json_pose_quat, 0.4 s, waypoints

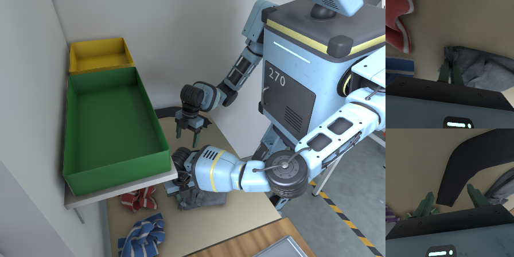R 422 -125 873, 15 10 -98, -49 87 1, 80. L 522 91 796, 0 0 -100, -100 0 0, 7. Base. Camera 669 553 1553, -29 -71 -65, -93 36 1
{"right": {"position": [0.422, -0.125, 0.873], "rotation": [0.083, -0.251, 0.964, 0.028], "gripper": 0.080}, "left": {"position": [0.522, 0.091, 0.796], "rotation": [0.001, -0.707, 0.707, -0.002], "gripper": 0.007}, "base": [0.000, 0.000, 0.000]}

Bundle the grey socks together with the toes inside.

{"left": {"position": [0.451, 0.097, 0.855], "rotation": [0.107, -0.688, 0.708, -0.119]}}
